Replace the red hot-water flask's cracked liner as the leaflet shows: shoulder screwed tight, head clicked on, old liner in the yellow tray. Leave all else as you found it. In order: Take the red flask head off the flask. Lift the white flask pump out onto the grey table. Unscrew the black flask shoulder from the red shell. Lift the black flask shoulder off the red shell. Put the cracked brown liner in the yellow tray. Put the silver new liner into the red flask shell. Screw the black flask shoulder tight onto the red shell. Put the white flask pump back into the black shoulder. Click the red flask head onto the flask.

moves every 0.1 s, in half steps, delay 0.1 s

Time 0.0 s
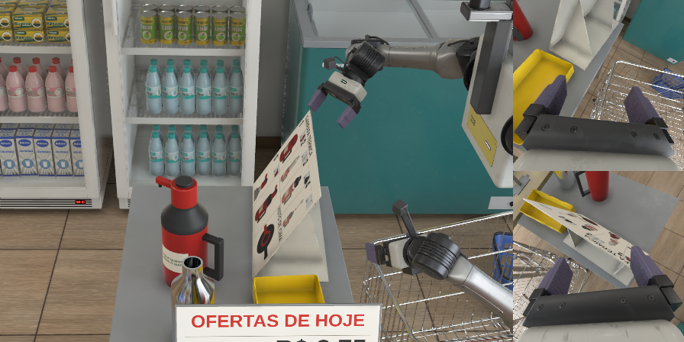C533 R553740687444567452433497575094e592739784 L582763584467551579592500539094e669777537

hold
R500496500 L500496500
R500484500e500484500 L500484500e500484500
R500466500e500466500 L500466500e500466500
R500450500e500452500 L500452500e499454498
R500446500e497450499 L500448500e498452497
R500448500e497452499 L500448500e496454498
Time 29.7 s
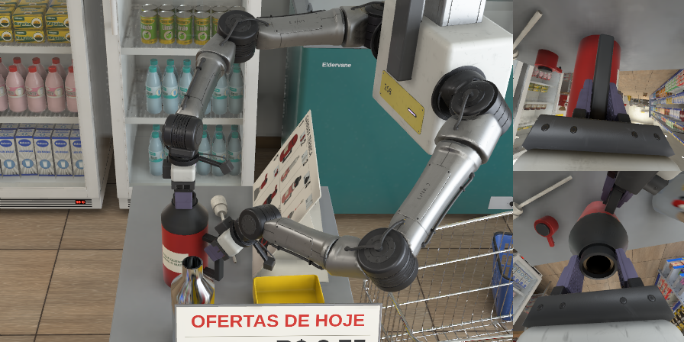C533 R467761619500600500522500402052e494688692 L484790609442574533450500413022e572739542

R501502502500386500500
R503500501500386500500e499506503
R501500502500386500500
R500500500500386500500e500500500
R500500500500386500500
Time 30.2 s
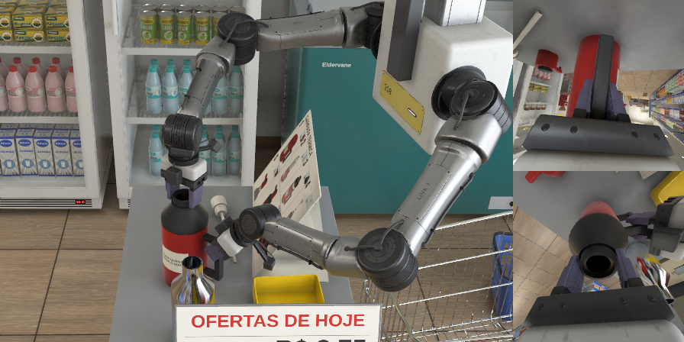C533 R467760619500600500590500456052e494690692 L484790609442574533450500413022e572739542

R500500500500386500500
R501500502500386500500e500506507
R501500502500388500500
R500500500500388500500e500500500
R500500500500388500500
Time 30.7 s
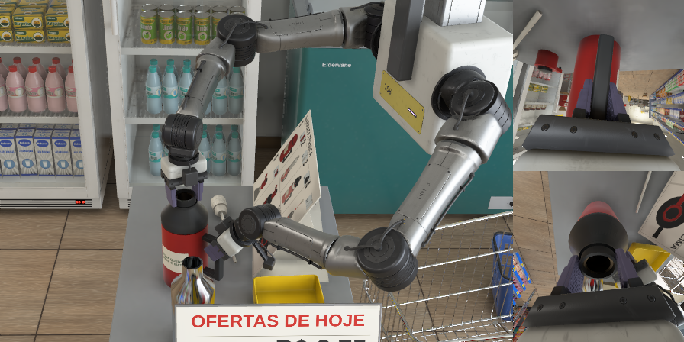C533 R466760619500600500585500553052e494691693 L484790609442574533450500413022e572738542

R500498500500386500500
R501498502500388500500e500500507
R501498502500388500500
R500498500500386500500
R500498500500386500500e499500498
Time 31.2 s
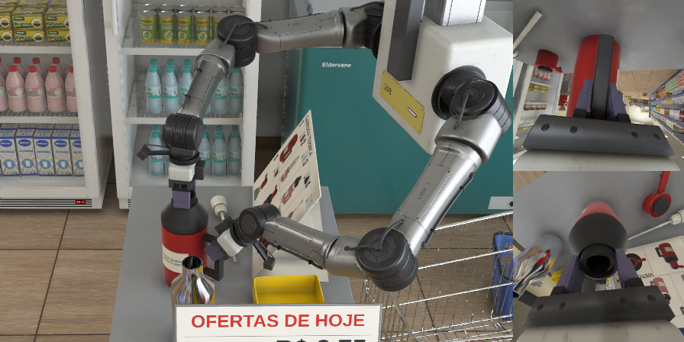C533 R467760619500600500503500600052e494692693 L484790609442574533450500413022e572738542

R500498500500388500500
R500498500500388500500
R500498500500394500500
R500498500500430500500
hold
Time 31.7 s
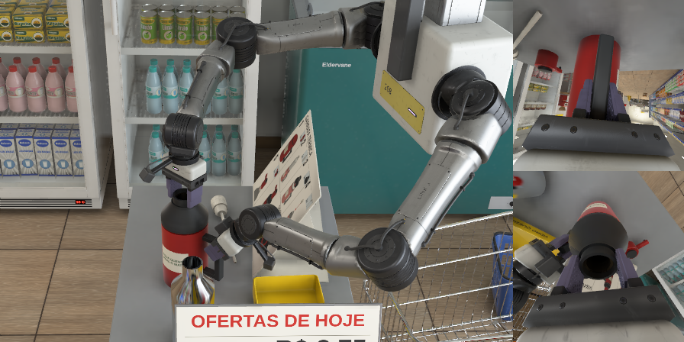C533 R467760619499600500418500558052e494693694 L484790609442574533450500413022e572738542

hold
hold
R500500500500500500510
hold
hold
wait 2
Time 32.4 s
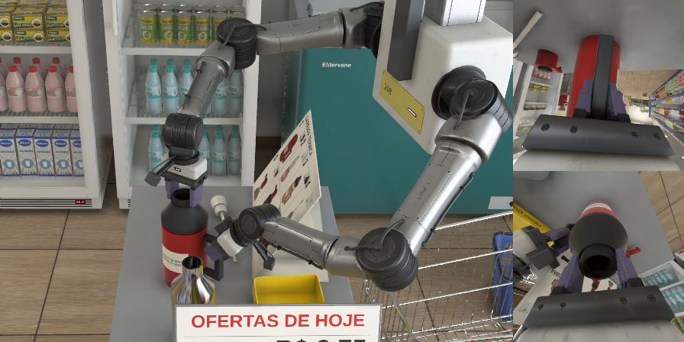C533 R466760619500600500412500548056e494693694 L484790609442574533450500413022e572738542

hold
R500500500500524500500e500490496
R500500500500568500500
R500498500500602500500
R502500499499614498500e500498500
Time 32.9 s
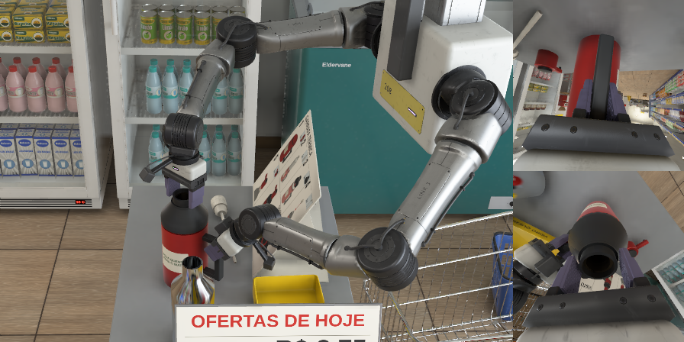C533 R467760619500600500438500578062e494692693 L484790609442574533450500413022e572738543

R500500500499616498500
R499500498500618500500
R500500500500618500500e500492496
R502500499500618500500
R500498500500616500500
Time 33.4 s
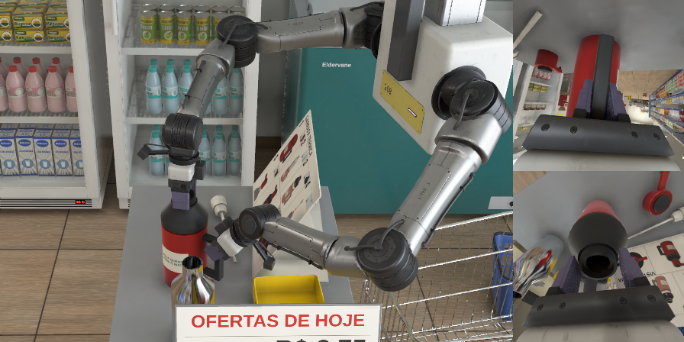C533 R467760619500600500526500597062e494692693 L484790609442574533450500413022e572738542

R500500500500616500500
R500500500500616500500e500494496
R500502500500618500500
R500500500500618500500e501490497
R500500500500616500500
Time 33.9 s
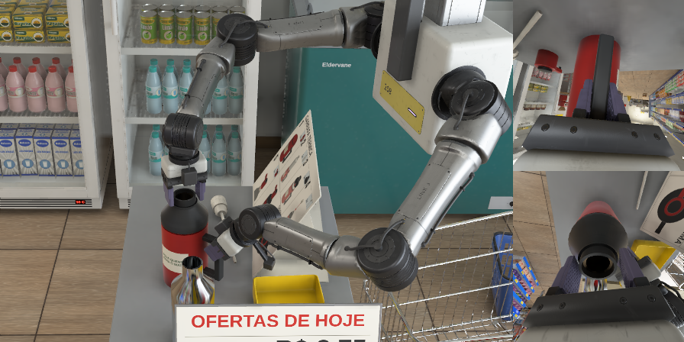C533 R467760619500600500596500527062e494690693 L484790609442574533450500413022e572738542

R500498500500616500500
R500500500500618500500e500496496
R500500500500616500500
R499500498500616500500e501490494
R500500500499616498500
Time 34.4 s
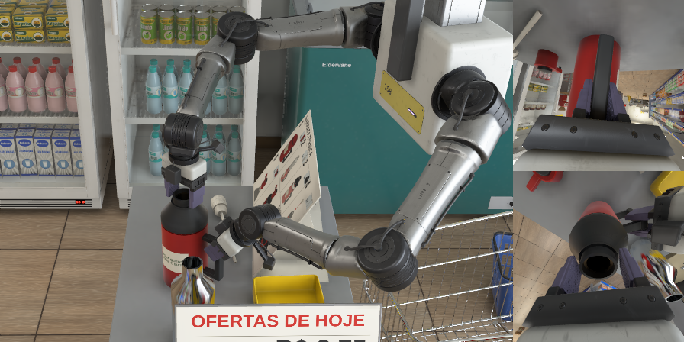C533 R467760619500600500573500431062e494689692 L484790609442574533450500413022e572738542

R500500500500616500500e501490497
R500500500500618500500
R502498499500618500500e500490496
R500498500498616501500
R500500500500616500500e501488497
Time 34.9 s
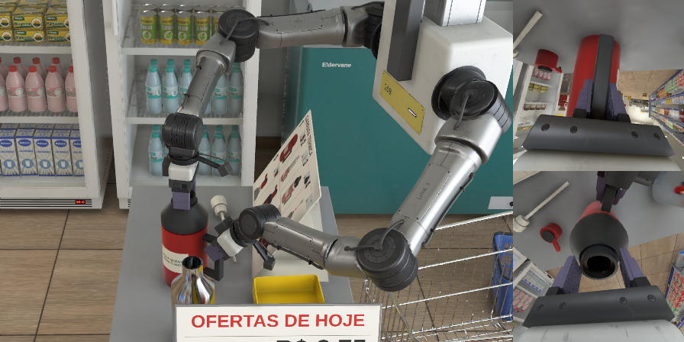C533 R467760619500600500478500402062e494687691 L484790609442574533450500413022e572738542

R500502500500616500500 Le503504501
R500500500500618500500e501488494
R500502500500618500500
R500496500500618500500e502484496
R500500500500592500500
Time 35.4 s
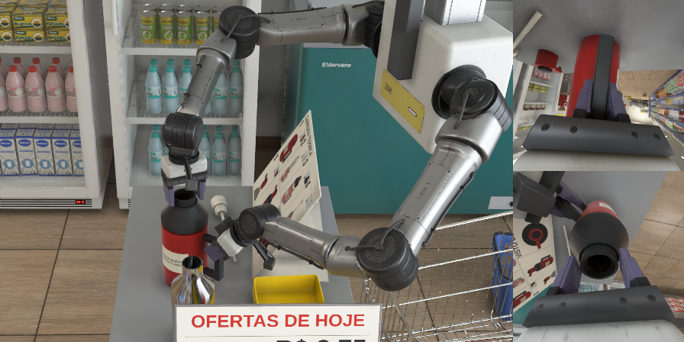C533 R467760619500600500402500479062e494684690 L484790609442574533450500413022e572739543

R500498500500548500500
R500502500500514500500
hold
R500500500500498500460
R500500500500498500460
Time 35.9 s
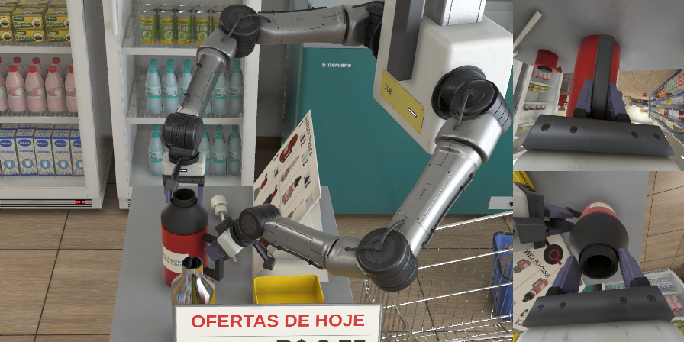C533 R467760619500600500400500500062e494683690 L484790609442574533450500413022e572739543

R500500500500500500460
hold
hold
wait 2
R500500500500500500460
R500500500500500500490
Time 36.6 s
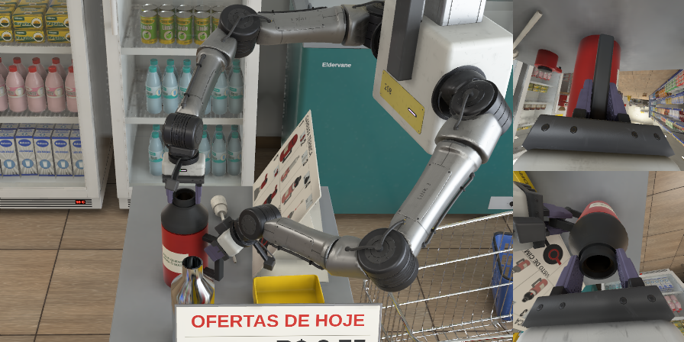C533 R466760619500600500400500500053e494684690 L484790609442574533450500413022e572739543

R500500500500500500490
R500500500500474500490
R500500500500430500500
R501498502500398500500e499504506
R501498502500386500500
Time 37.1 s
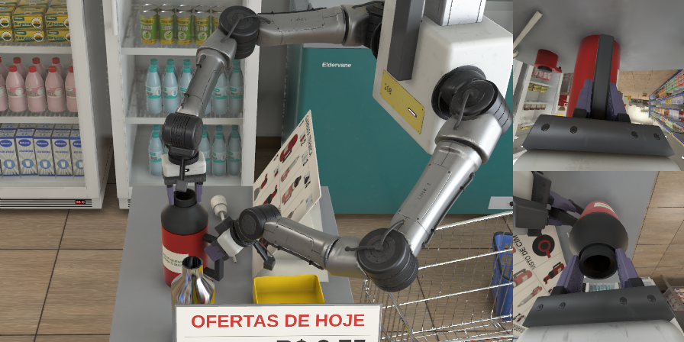C533 R466760619500600500405500470053e494685690 L484790609442574533450500413022e572739543

R502498499500384500500
R500500500500382500500e499508503
R500500500500382500500
R500498500500382500500
R502498499500382500500e498508501
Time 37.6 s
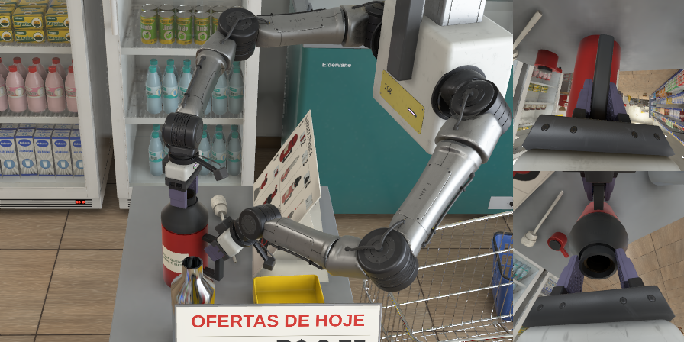C533 R466760619500600500477500403053e494686691 L484790609442574533450500413022e572739543

R500498500500382500500
R500498500500382500500
R501498502500382500500e499506506
R501498502500384500500
R500498500502384499500e501502502
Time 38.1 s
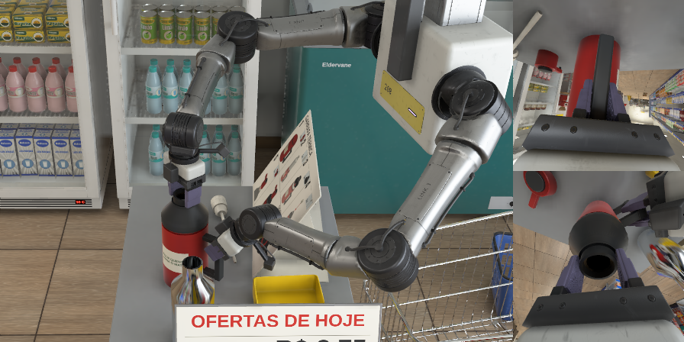C533 R467759619500600500572500431053e494689692 L484790609442574533450500413022e572739543

R500498500502384499500
R500498500500382500500e499502498
R501498502500382500500
R500498500500384500500
R500498500500384500500e499506503
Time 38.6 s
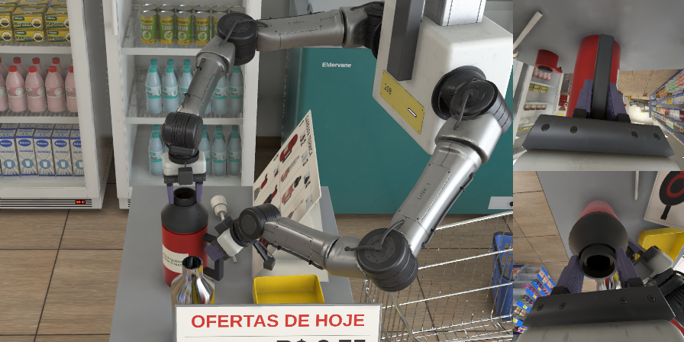C533 R467759619500600500596500526053e494690693 L484790609442574533450500414022e572739543

R500498500500382500500
R500498500500382500500e500498500
R500498500500382500500
R500498500500382500500
R500498500500382500500e499506503
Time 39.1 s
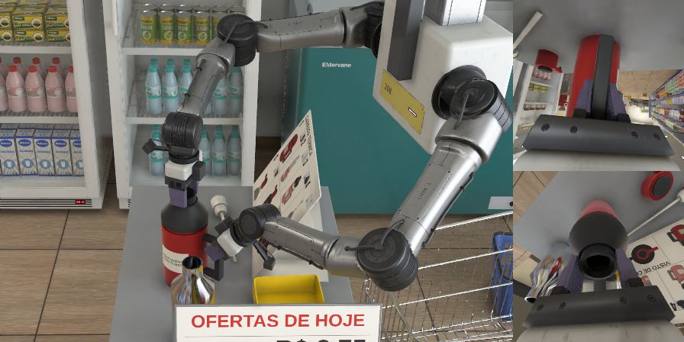C533 R467759619500600500526500596053e494691693 L484790609442574533450500413022e572739543

R500498500500384500500
R500498500500384500500e500496500
R500498500500382500500
R500498500500382500500
R500498500500408500500
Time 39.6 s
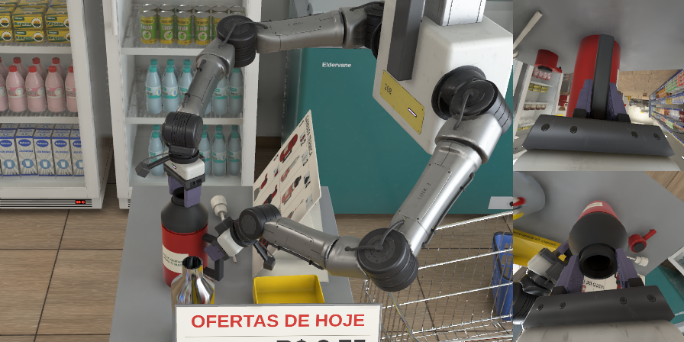C533 R467759619500600500431500572053e494692693 L484790609442574533450500413022e572739543

R500498500500452500500
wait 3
R500498500500500500510
R500498500500500500509
hold
hold
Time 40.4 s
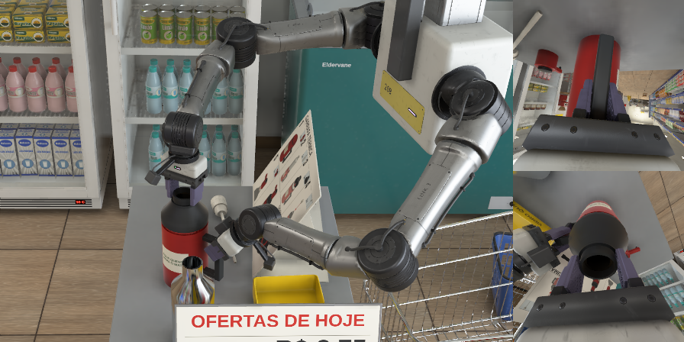C533 R467759619500600500412500547053e494693694 L484790609442574533450500413022e572739543

hold
hold
R500502500500524500500
R500502500500566500500e501492502
R500500500500600500500
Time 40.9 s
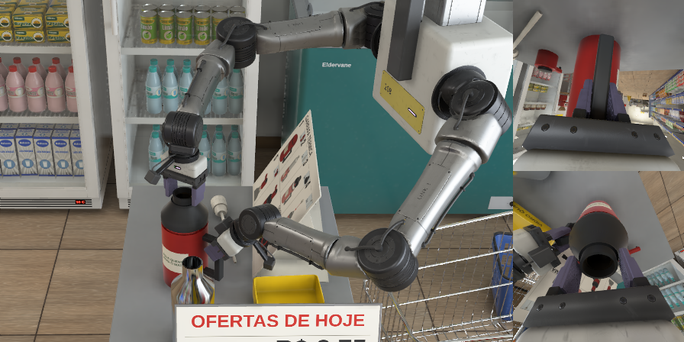C533 R467759619500600500414500552062e494693694 L484790609442574533450500413022e572739543

R500498500500612500500
R500500500500614500500e501494502
R500502500500614500500
R500500500500614500500
R502500499500614500500e500496496
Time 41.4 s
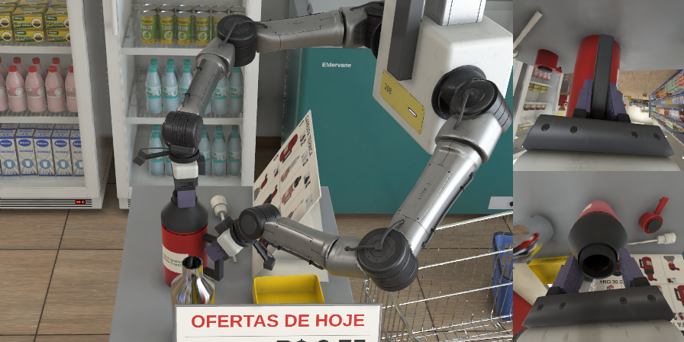C533 R466759619500600500492500600062e494691693 L484790609442574533450500413022e572739543

R500498500500588500500
R499498498500548500500
hold
hold
R500502500500498500460
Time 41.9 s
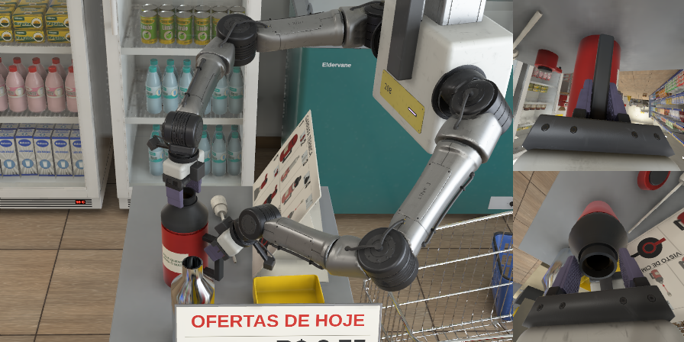C533 R467759619500600500551500586062e494691693 L484790609442574533450500413022e572739543

R500502500500498500460
R500500500500500500460
R500498500500500500460
R500500500500500500490
R500500500500500500490
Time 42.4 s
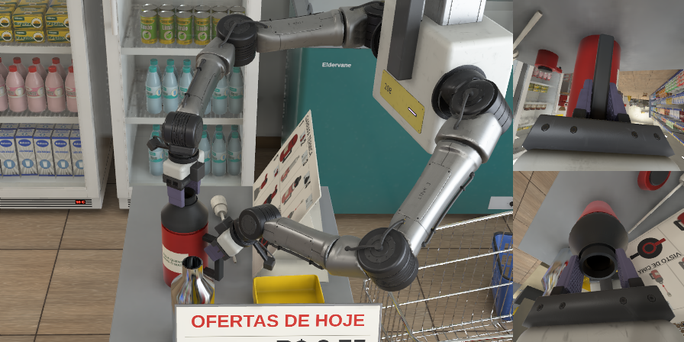C533 R467759619500600500550500586053e494691693 L484790609442574533450500413022e572739543

R500498500500476500490
R501498502500434500500
R501498502500400500500e499496503
R500498500500388500500
R500498500500386500500
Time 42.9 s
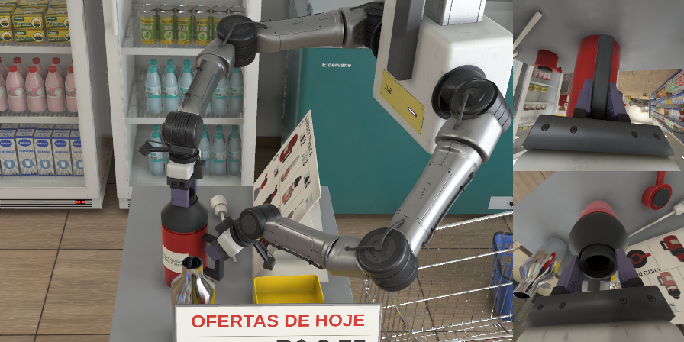C533 R467759619500600500513500599052e494691693 L484790609442574533450500413022e572739543

R500498500500386500500e500504504
R500498500500386500500
R500498500500388500500e499502498
R501498502500412500500
R500494500500454500500
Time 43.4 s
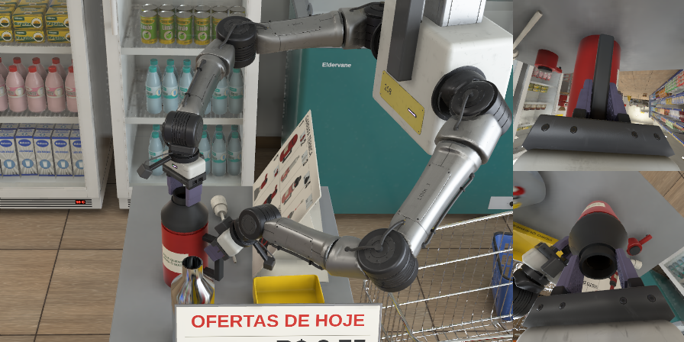C533 R467759619500600500418500557052e494692694 L484790609442574533450500413022e572739543

R500492500
hold
hold
hold
Le493488497
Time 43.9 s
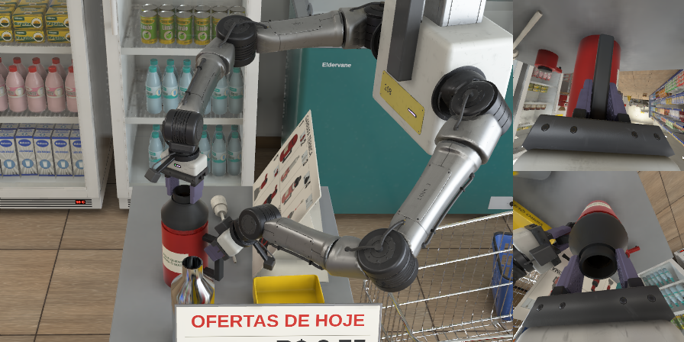C533 R467757619500600500412500548052e494692694 L484790609442574533450500413022e572739543

Le482468490
Le473452486
Le468446487
Le469446491
Le469450496
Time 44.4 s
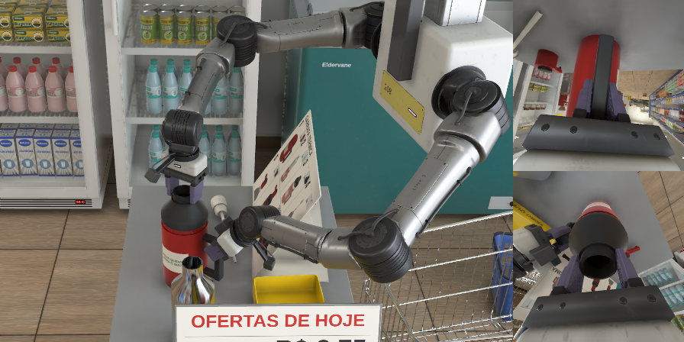C533 R467758619500600500412500548052e494692694 L484790609442574533450500413022e567731540

Le468450498
Le468448501
Le474458504
hold
hold
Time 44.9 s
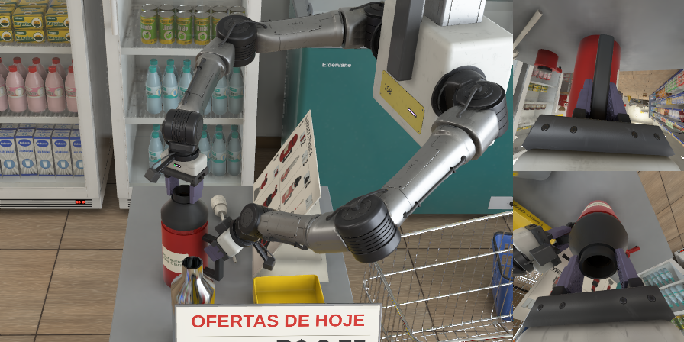C533 R467757619500600500412500548052e494692694 L484790609442574533450500413022e560718540

hold
hold
R500480500 L500500500500500500516
R500456500
R500430500
R498416501e499452510
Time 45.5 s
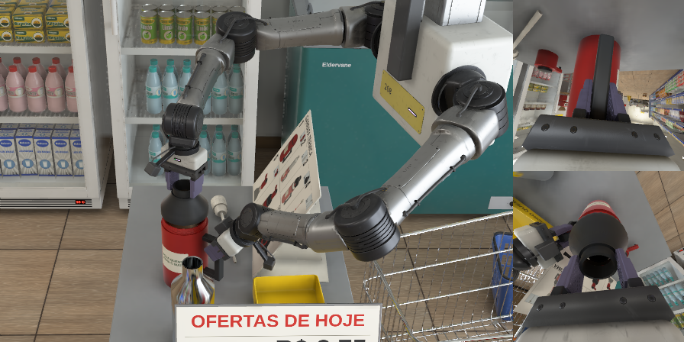C533 R467752619500600500412500548052e493690694 L484790609442574533450500413024e559717540

R497412507500502500500e500446514
R494422518500504500500e498454520 L500498500
R488446541500512500500e495468538 L507490496
R479470565500520500500e495478560 L515480491
R468486593502528499500e495490583 L530462484
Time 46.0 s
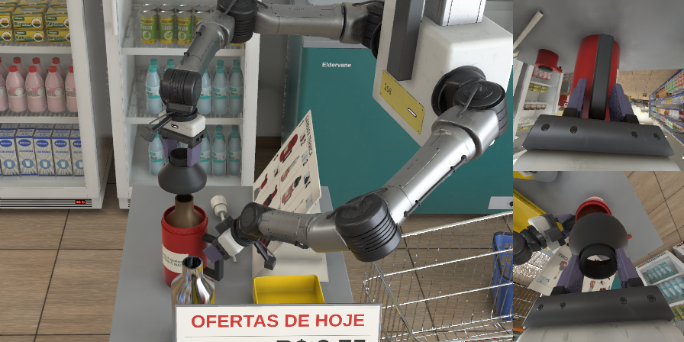C533 R464733627499600500416500555052e492678703 L485788608442575533450500413038e560716538

R463494612501534497500e497492594 L540446477500500500532
R460496621499536498500e501494600 L539436476499498498500
R459496624500536500500e507492599 L530434484498494497500
R459496624500536500500 L501434502496488493500
R459496624500538500500 L472436520494480487500
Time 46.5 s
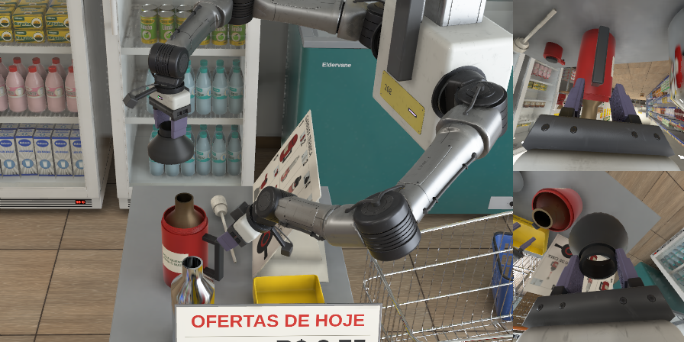C533 R455732654500600500435500576052e493676723 L493774604442576531453500412048e566709531

R460496619502536499500 L442434539493472481500
R463494608503532501500e519500568 L423428550491466477500
R472496583501524502500e514498550 L418428553492466476500
R481498557500516500500e510498531 L426434548492468476500
R492500529500510500500e505500516 L445450536496474482500
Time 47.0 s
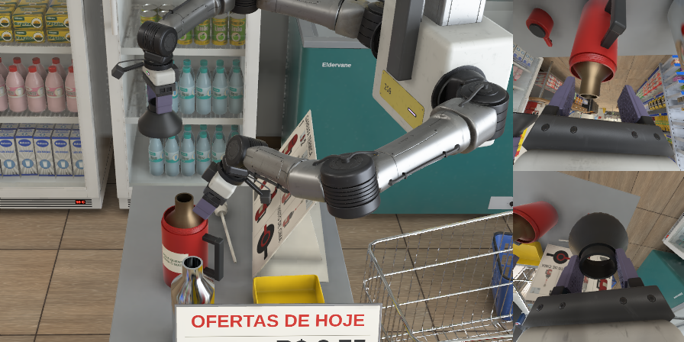C533 R446731681500600500458500591052e497676744 L475755615453588510480500402070e546694549

R498500508e504496507 L463466528497482488500
L482482513499490494500
hold
hold
hold
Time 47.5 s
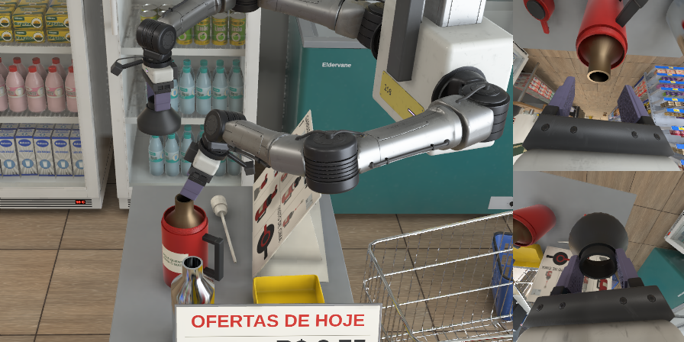C533 R446731682500600500460500592052e497676745 L470751619457590505489500401070e541691556

hold
hold
L490518499
L481536500
L476550503
L474550504500500500488
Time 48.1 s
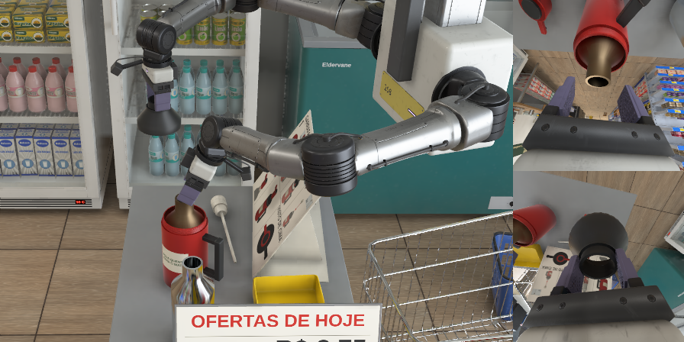C533 R446731682500600500460500592052e497676745 L467757619457590505488500401070e540695558

L478544502
L484530501
L491516501
hold
hold
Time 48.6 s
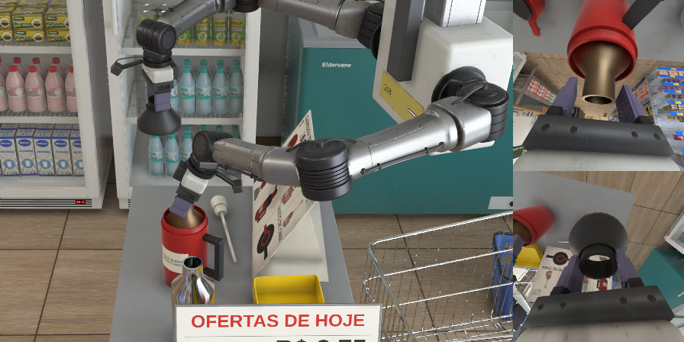C533 R446731682500600500460500592052e497676745 L463764619457590505488500401059e539699562

L500500500500500500460
L500500500500500500460
L500500500500500500460
L500500500500500500490
L500500500500500500490
L500500500500500500490
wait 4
L500482500
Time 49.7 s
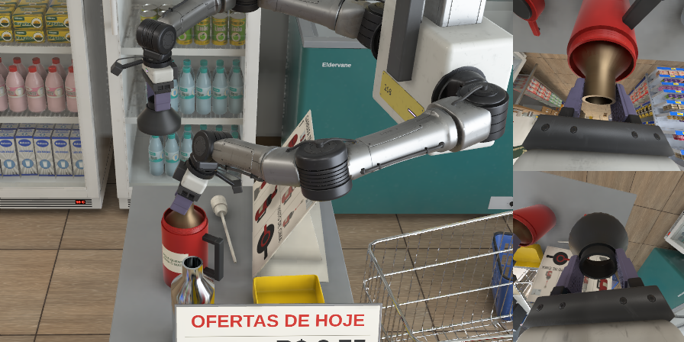C533 R446731682500600500460500592052e497676745 L463764619457590505488500401044e539699562

L500460500
L497428499
L499408498
L500394500
L498388501
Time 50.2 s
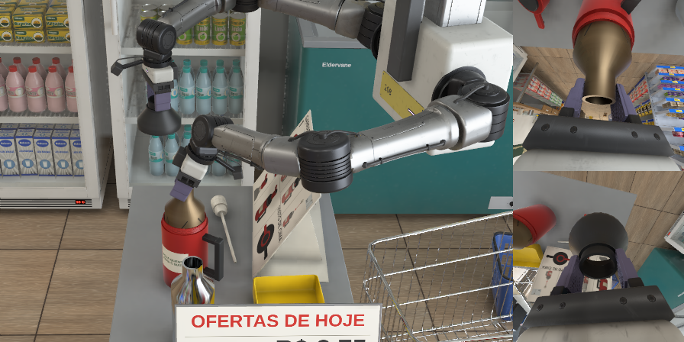C533 R446731682500600500460500592052e497676745 L464749619458591505488500401044e539689559

L498386501
L497384499
L499386498
L499388498
L505402497
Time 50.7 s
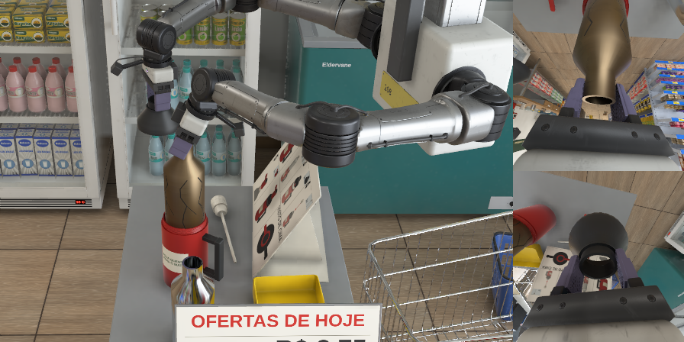C533 R446731682500600500460500592052e497676745 L464720619458591505488500401044e541674559

L511422491501498502500
L527458479501494502500
L542488469500492500500e527482460
L563524454500490500500e537496442
L577544443500486500500
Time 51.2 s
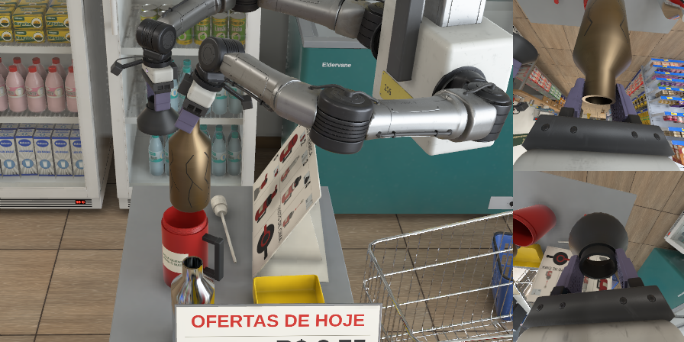C533 R446731682500600500460500592052e497676745 L470708614457590503492500400044e547668551

L587562432499484498500
L592564432499484498500
L592564432499484498500
L594564432502484499500
L593564430502482499500
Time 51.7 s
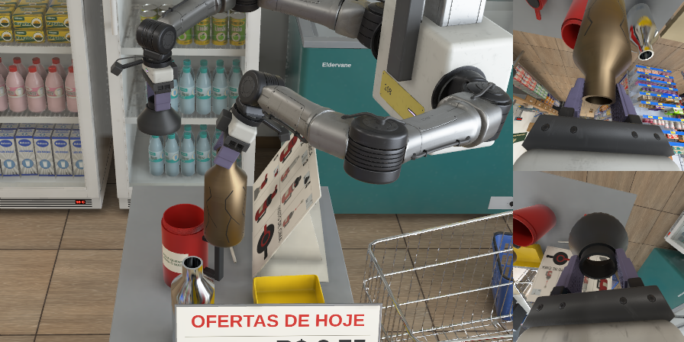C533 R446731682500600500460500592052e497676745 L493723598457590497506500400044e563674531

L595566429501482497500
L593564430499484498500
L594564432499484498500
L588558436499484498500e583526456
L581554441501486497500
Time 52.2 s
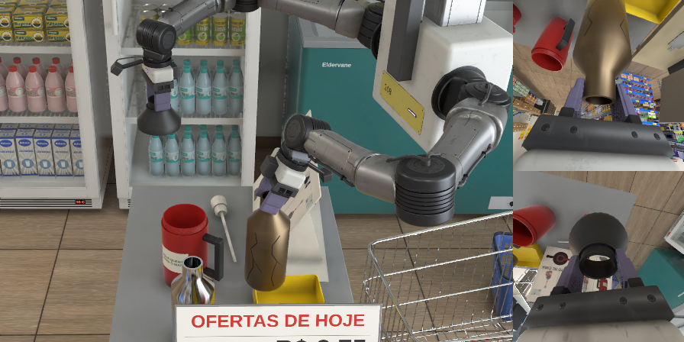C533 R446731682500600500460500592052e497676745 L515738582457590491520500402044e580683519

L562540452502490499500
L544530468502492499500
L521514485
L507504496499498498500
hold
